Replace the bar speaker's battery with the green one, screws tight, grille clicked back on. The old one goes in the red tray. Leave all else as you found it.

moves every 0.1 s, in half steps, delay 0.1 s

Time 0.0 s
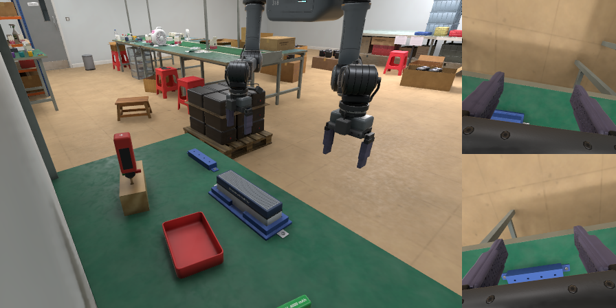C528 R506603491500600500563500422094e523554580 L577594413500600500563500422094e603557498

hold
R500494500 L500494500
R500480500e500482500 L500480500e500482500
R500464500e500464500 L500464500e500464500
R499454497e500456500 L501454498e500456500
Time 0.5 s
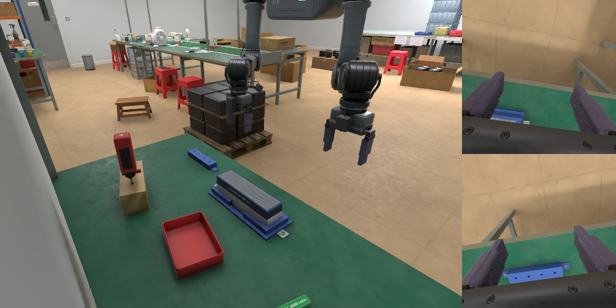C528 R506600491500600500563500422094e523553580 L577590413500600500563500422094e603556498

R500452500e500458500 L500452500e501458498
R500454500e500460500 L500454500e501460498
R500466500e500462500 L500466500e499462502
R500480500e500466500 L500482500e499466504
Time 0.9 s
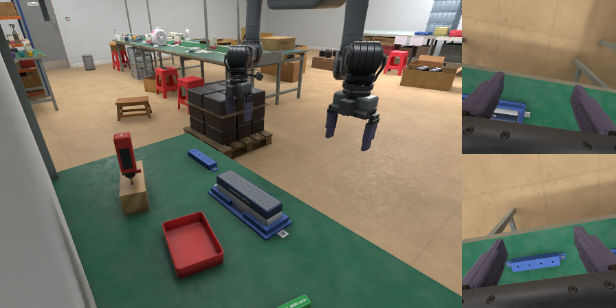C528 R506589491500600500563500422094e523543580 L577580413500600500563500422094e604546497

hold
hold
hold
hold
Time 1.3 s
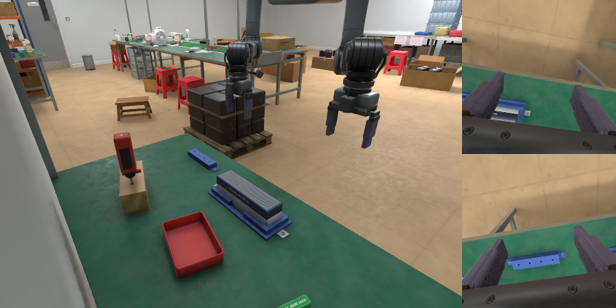C528 R506588491500600500563500422094e523539580 L577579413500600500563500422094e603542498

R500500500
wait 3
Re510500495
R500498500496500501500 L500500500500504500500
R503490499477494505500 L499508504500526500500
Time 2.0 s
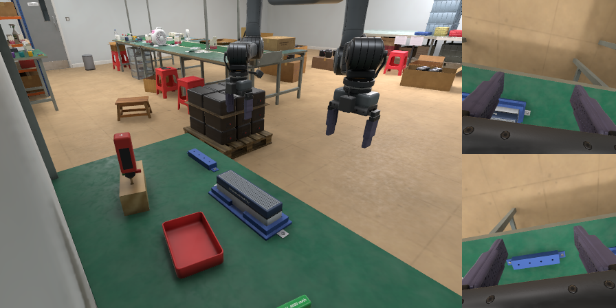C528 R506588491500600500563500422094e524539579 L577579413500600500563500422094e603542498

R507478498456490510500 L495520507500550500500
R512470502445488512500 L493526513500560500500
R514464503445486512500e474508608 L491524514500562500500
R516460504453478513500e466500594 L488522515500562500500
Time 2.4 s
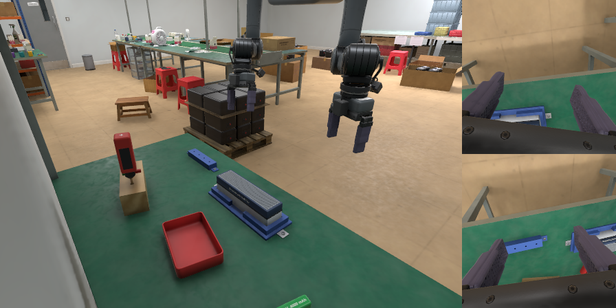C528 R508583491493594467569480430094e525542595 L576583414500600500530500405094e601542500

R517460506462470512500e477496577 L484524520500560500500
R521462507474458512500 L485526524500560500500
R521462512484448515500 L482524526500560500500
R524460511488446515500e528502499 L478524526500560500500
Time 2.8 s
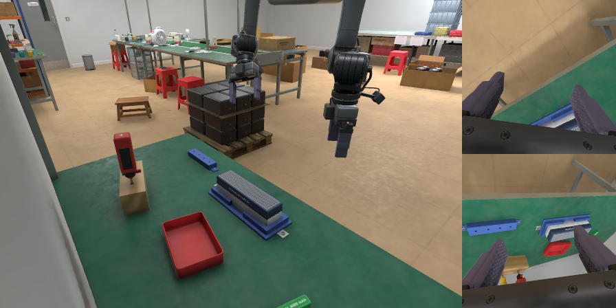C528 R511575492496583444584473453094e521542611 L574588419500600500489500401094e600542504

R524460515490446516500e517502483 L477526530500560500500
R524458517490444516500e507504469 L475524535500558500500
R526456518490444516500e468500465 L477522534500550500500
R526454518492446516500e409492474 L487512519499530502500
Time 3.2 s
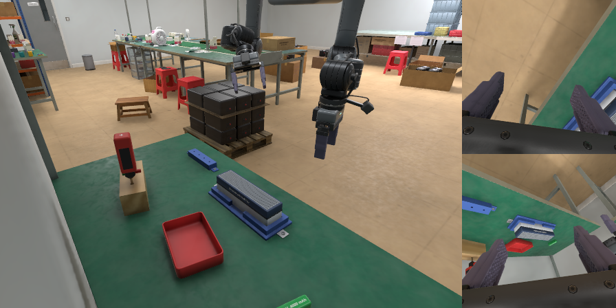C528 R518564496513577438599484500094e524542609 L568594426500600500441500419094e601542509

R524456521492446516500e372480484 L494504506
R522460521492446516500e371470486 L498500499500500500500
R521464518493452514500e392466482
R513476511495470507500e436476488
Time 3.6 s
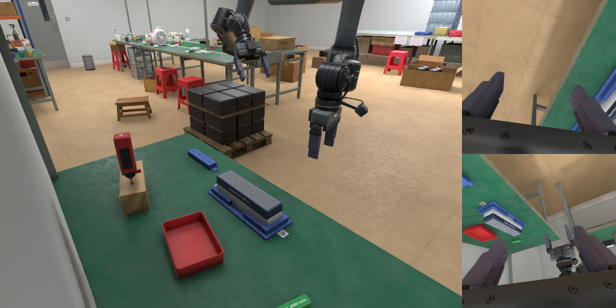C528 R523555501528576441591498540094e502538605 L567595428500600500434500425094e601542510

Re477490494
hold
hold
hold
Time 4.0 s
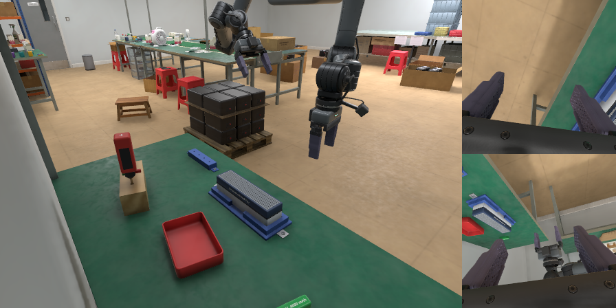C528 R524553502532576443588500548094e494535604 L567595428500600500434500424094e601542510

hold
B504500498
B514500492
B529500483
B542500475
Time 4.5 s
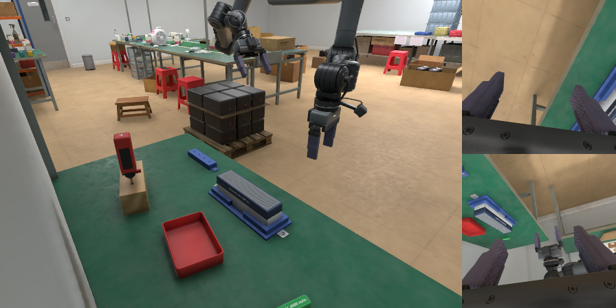C528 R522553501531576443588500547094e492535603 L564595427500600500434500425094e599542508

B551499469
R498500499 B556499467
B555499468
B549499471
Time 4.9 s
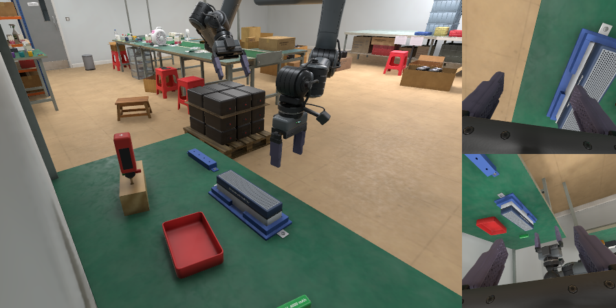C528 R500553493526576440592500539094e479535598 L534595415500600500427500431094e577542493

B540499476
B527500483
B512500492
hold
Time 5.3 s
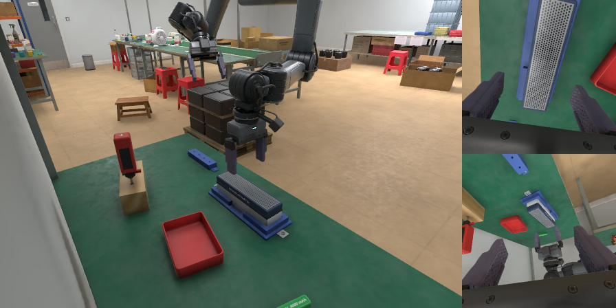C528 R479553487521576438595500532094e468535594 L508595407500600500422500437094e557542482

hold
hold
hold
hold
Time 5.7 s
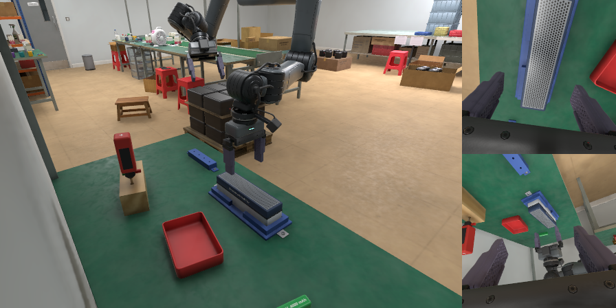C528 R480553487521576438595500532094e467535594 L508595407500600500422500437094e557542482

hold
L505532493500500500480
L507562486
L509570486
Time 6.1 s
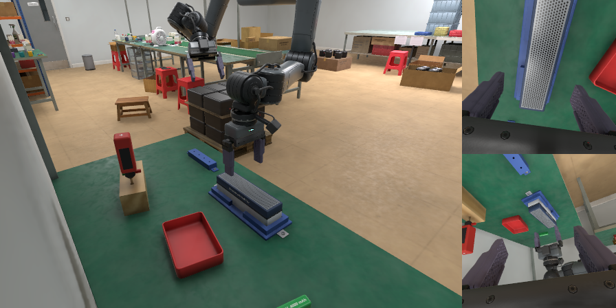C528 R480553487521576438595500532094e467535594 L508596407500600500422500437094e557542481

L506566489
L504558495
L503548499
L500526500
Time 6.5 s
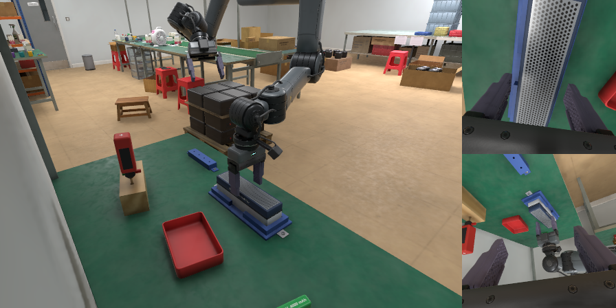C528 R479553487521576438595500532094e467535594 L510613404500600500422500437074e562542475

hold
L500500500
L500500500500500500460
L500500500500500500460
L500498500500500500460
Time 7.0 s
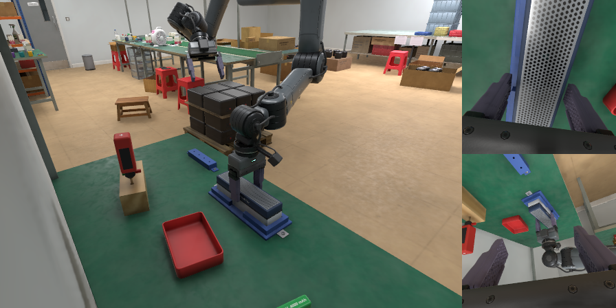C528 R479553487521576438595500532094e467535594 L510616404500600500422500437074e563542474

L500500500500500500460
L500500500500500500460
L500500500500500500490
L500500500500500500490
L500500500500500500490
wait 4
L501500503496500505500
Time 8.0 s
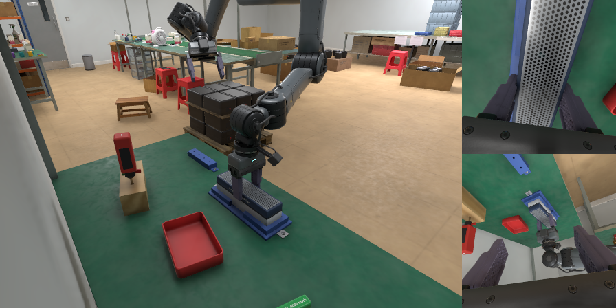C528 R479553487521576438595500532094e467535594 L510616404500600500422500437057e563542474

L503498503492500512500
L504496506488500515500
L504496506489500513500
L503494503
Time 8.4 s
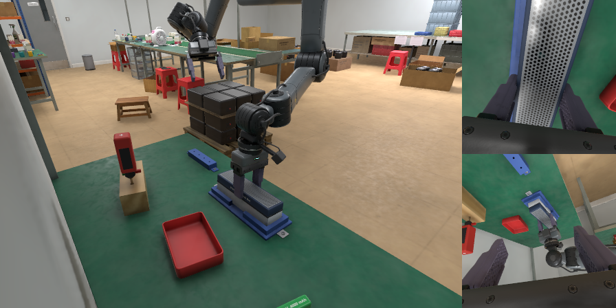C528 R480553487521576438595500532094e467535594 L511615405493600494423491437057e566542478

L503492503496500505500
L501490503
L499492502
hold
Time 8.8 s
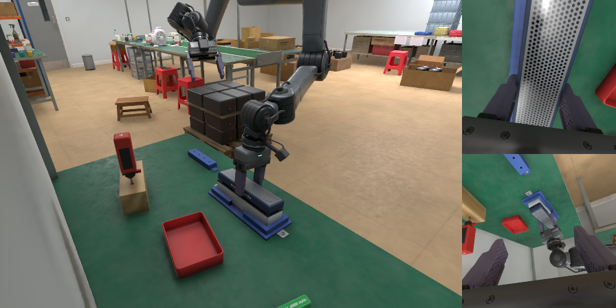C528 R480553487521576438595500532094e467535594 L511614405489599491423486438057e568542481

hold
hold
L499502497506500494500
L497504497511500487500
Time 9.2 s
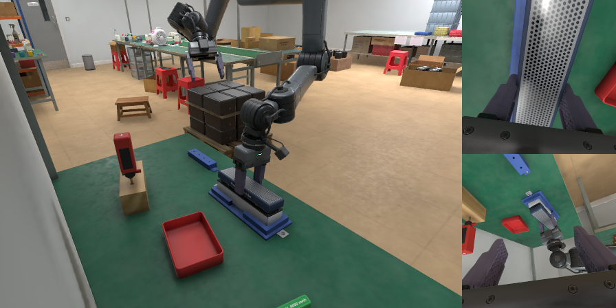C528 R479553487521576438595500532094e467535594 L511613405490599491423487438057e568542481

L494504494512500485500
L496498494509500486500
L498480495
L504462495
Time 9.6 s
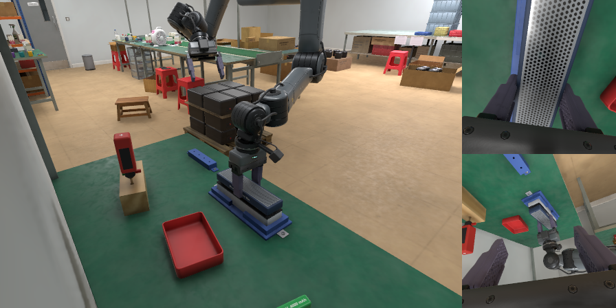C528 R479553487521576438595500532094e467535594 L510614404500600499422499437057e562542475

L524464485
L544474467
L562488450
L577500440
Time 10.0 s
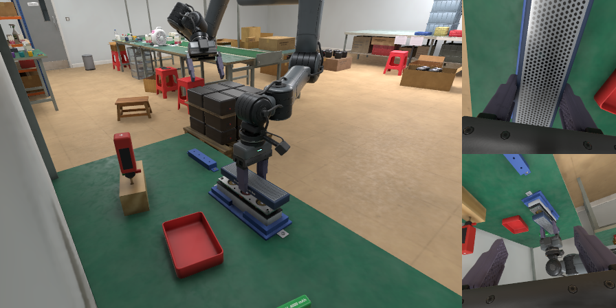C528 R479553487521576438595500532094e467535594 L515607400500600500422500437057e560543476

L584504439
L582502436
L581502435
L580502437
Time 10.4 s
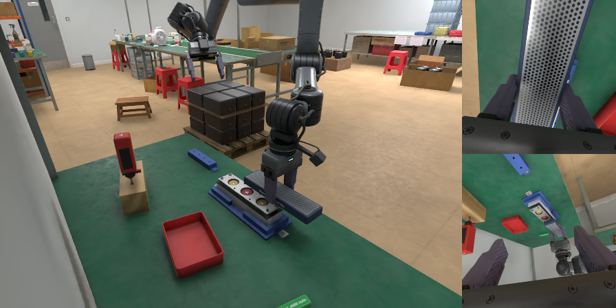C528 R479553487521576438595500532094e467535594 L532607387500600500422500437057e559542470

L582504438
L582504438
L580510437
L574522442e530482445
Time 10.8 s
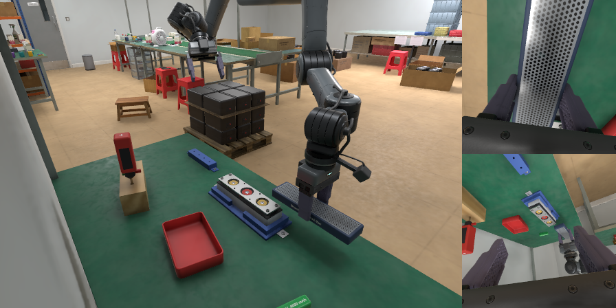C528 R479553487521576438595500532094e467535594 L550608373500600500422500437057e563540458

L552552461
L526578482
L510572495
L503552499
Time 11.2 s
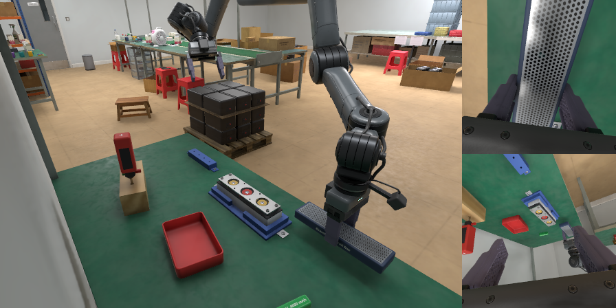C528 R480553487521576438595500532094e467535594 L562617364500600500422500437057e570536447

L500534500
L499524502499500502517
L500512500
hold
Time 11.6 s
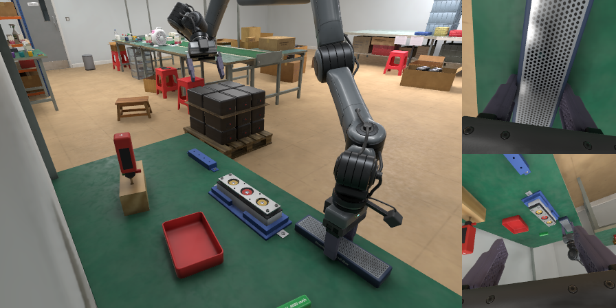C528 R479553487521576438595500532094e467535594 L562628363500600500422500437057e571534443

hold
hold
hold
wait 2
L496470501
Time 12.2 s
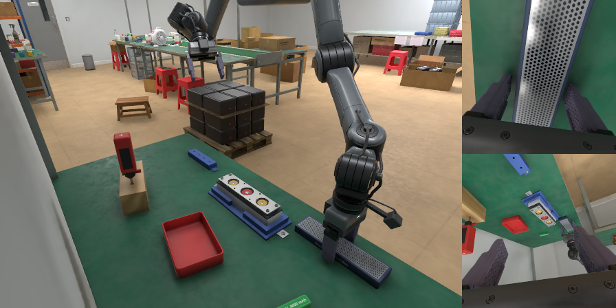C528 R479553487521576438595500532094e467535594 L562628363500600500422499437074e571534443

L488440504
L463434514501502498500
L434442523501506498500
L415450529502508501500
